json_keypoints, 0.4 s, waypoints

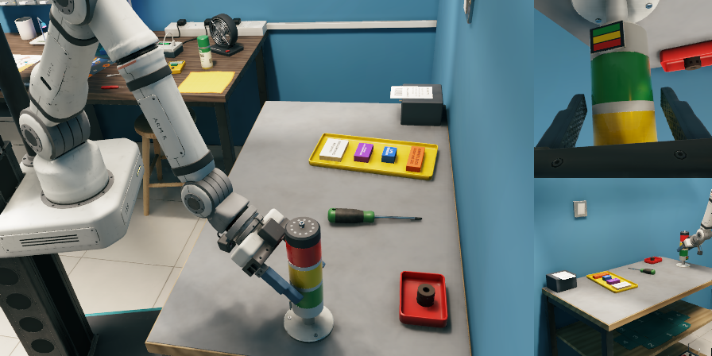R 554 -370 111, 69 -45 -57, 54 84 -1, 72. Camera 527 -986 748, -3 82 -57, 100 -3 -9
{"arm": {"points": [471.6, -317.0, 179.3, 529.6, -409.2, 111.2, 579.3, -331.6, 110.7]}}

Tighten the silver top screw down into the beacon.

{"arm": {"points": [493.7, -325.3, 299.9, 524.9, -405.8, 204.7, 579.5, -331.7, 204.4]}}
